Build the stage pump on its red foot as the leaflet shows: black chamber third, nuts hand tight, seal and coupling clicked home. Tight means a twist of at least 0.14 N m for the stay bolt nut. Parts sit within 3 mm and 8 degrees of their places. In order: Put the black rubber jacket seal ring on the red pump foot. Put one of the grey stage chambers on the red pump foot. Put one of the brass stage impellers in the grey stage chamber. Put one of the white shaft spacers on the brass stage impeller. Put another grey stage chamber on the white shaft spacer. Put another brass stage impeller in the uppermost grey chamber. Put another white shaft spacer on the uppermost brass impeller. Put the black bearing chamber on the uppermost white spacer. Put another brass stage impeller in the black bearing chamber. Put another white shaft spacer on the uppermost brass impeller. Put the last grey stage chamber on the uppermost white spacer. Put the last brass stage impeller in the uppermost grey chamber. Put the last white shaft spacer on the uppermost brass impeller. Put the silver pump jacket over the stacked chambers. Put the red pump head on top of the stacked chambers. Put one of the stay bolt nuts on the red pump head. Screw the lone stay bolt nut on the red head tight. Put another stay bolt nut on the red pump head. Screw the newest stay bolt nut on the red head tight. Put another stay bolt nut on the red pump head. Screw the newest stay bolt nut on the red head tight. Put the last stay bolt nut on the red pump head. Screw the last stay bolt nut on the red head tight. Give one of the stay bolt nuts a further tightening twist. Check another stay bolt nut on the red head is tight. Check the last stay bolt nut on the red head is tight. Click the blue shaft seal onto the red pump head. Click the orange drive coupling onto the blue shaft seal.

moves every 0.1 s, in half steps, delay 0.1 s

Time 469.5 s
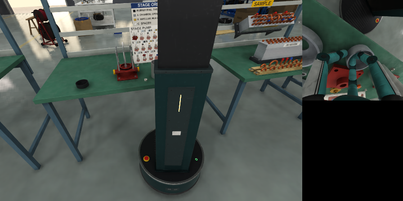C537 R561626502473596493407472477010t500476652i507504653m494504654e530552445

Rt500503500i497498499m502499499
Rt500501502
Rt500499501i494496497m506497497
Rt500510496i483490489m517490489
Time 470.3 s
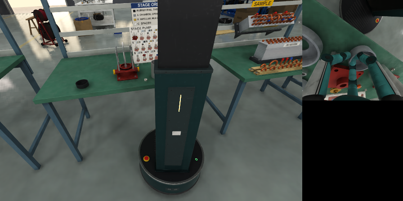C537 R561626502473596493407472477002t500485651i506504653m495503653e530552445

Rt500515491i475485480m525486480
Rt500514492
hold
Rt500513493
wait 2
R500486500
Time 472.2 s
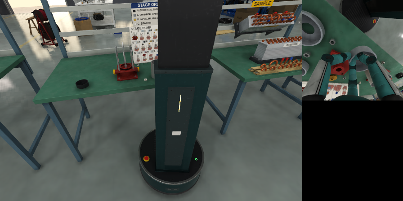C537 R556609503474596492409473469000t500487650i505503653m495503652e529551442

R405412519502454500500
R392418522502450500500
R387424525502452502500
R383430525502454502500
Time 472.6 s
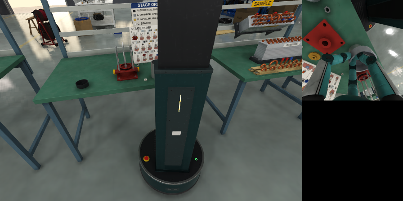C537 R536591508479597487424476440000t500487650i505503653m495503652e533551441

R379436524504454503500
R375440523503450505500
R374444521503448505500
R374446521505444505500
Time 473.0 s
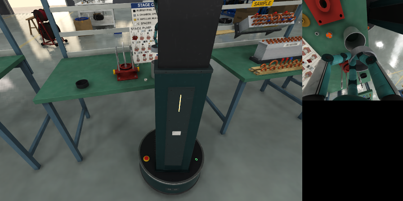C537 R511578513484597483450477417000t500487650i505503653m495503652e534552454

R372450522505442505500
R372452522505442505500
R372454522504444503500
R370456522502450500500
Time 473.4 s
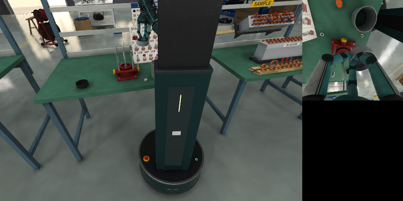C537 R485568517490598481488480403000t500487650i505503653m495503652e522550469

R370460522500460498500
R374472519499470494500
R385488515498478491500
R419506511497486493500
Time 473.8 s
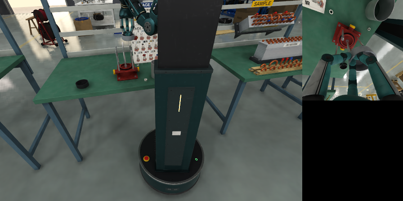C537 R459561522500598479514479403000t500487650i505503653m495503652e503542481

R454518507501494496500
R481514503
hold
R502500500500500502500
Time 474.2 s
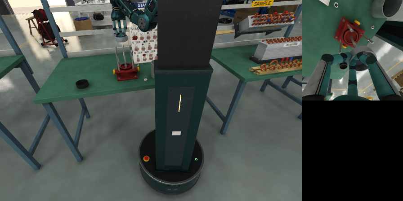C537 R450563523504598479518478404000t500487650i505503653m495503652e495537483

hold
hold
R500514502498500500500
R502532502
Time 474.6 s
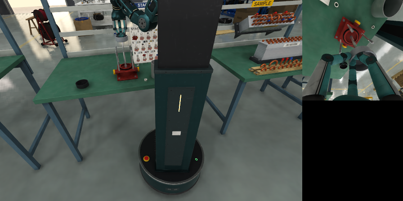C537 R450563523503598479518478404000t500487650i505503653m495503652e496537483

R504560501498500500500
R502582500498500500500
R500596500
R500598500498500500500
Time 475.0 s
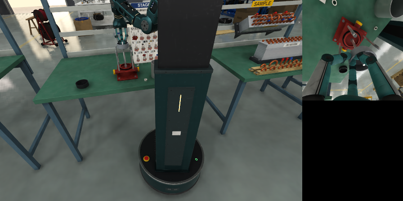C537 R450577523504597477518476405000t500487650i505503653m495503652e499540481

R500600500
R500598500498500502500
R500588498
R500574498500502500500
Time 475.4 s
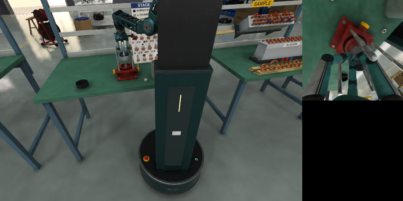C537 R450599523505597474518474405000t500487650i505503653m495503652e502542479

R500552500
R500532500
R500516502
R499508504
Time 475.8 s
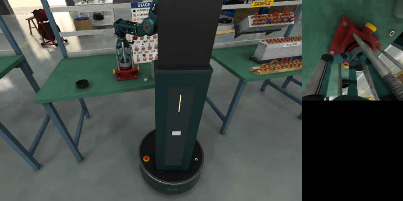C537 R450609523505597475517474405000t500487650i505503653m495503652e502542480

R500502502502500502500
R502500498504500501500
R503500496506500501500
R501500496
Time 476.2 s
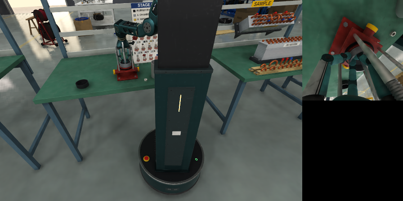C537 R450609523504597476517476404000t500487650i505503653m495503652e502542479

R501500496
hold
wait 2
Rt500496499i495497497m505497497
Rt500494498i499500500m501500500
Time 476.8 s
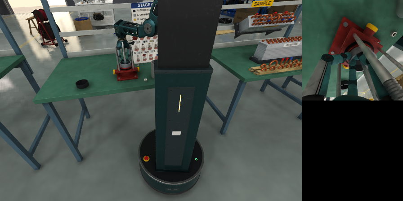C537 R450609523504597478518477404000t500487650i505503653m495503652e503543478

Rt500493498
Rt500493498i499499499m501499499
Rt500487502i498499499
Rt500489503
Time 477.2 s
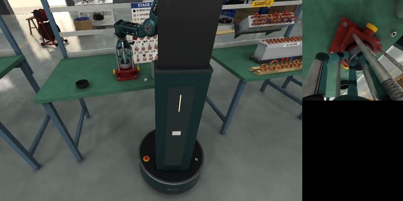C537 R451609522504597477518477404008t500479647i507504654m494504653e503543478

Rt500493503m502499499
hold
Rt500500501
hold
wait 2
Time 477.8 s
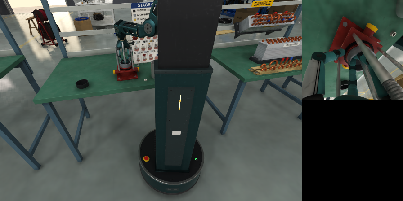C537 R450609522504597477518477404015t500469651i507504654m493504653e503543478

R501492494
R502478490
R502446490t500499500
R501414496t500497501
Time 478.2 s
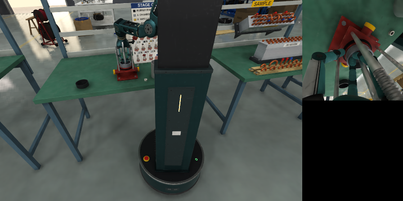C537 R451606521504597478518477404015t500469651i507504654m493504653e504543477

R498390498
R500378500
R500376500t500499500
R500384500
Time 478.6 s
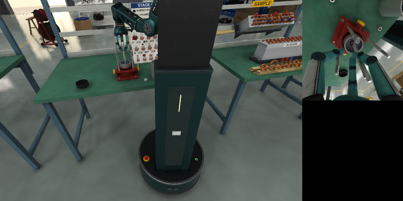C537 R451583521503597478518478404017t500466652i507504654m493504653e502542478

R500410502
R500440502
R500472500
R500490500
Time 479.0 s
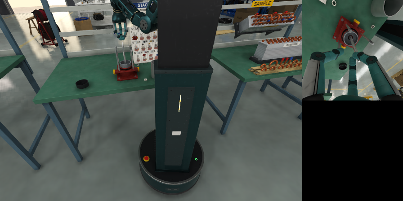C537 R451566521503597478518478404017t500466652i507504654m493504653e497539482

hold
hold
Rt500499500m501499499
Rt500492503i508505503m492505503
Rt500478505i527516507m472516507
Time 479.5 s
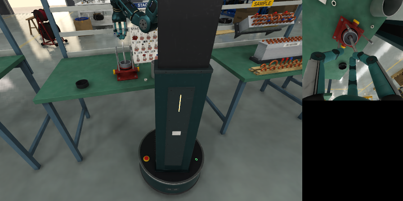C537 R451566521504597477518477404018t500465652i507504654m493504653e497538482

Rt500462502i552530503m455526505
Rt500463498i553530497m446531497
Rt500474496i535520494m461523494
Rt500488497i520512493m477514493
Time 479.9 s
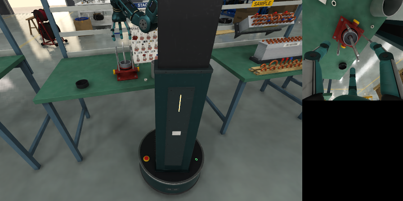C537 R451566521504597477518477404125t500423655i559534658m442533658e497538482

hold
hold
hold
R508504510502504500500t500506500i498499500m502499500
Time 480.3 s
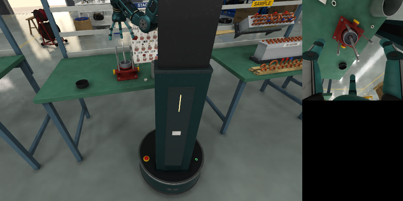C537 R451566521504597477518477404148t500416653i572542653m428542653e497538482

R518512524502510498500t500513500i493496500m507496500
R536530544502518498500i490494500m510494500
R552546561505526497500t500508499i491495499m509495499
R568558572507530497500t500505499i491495499m509495499
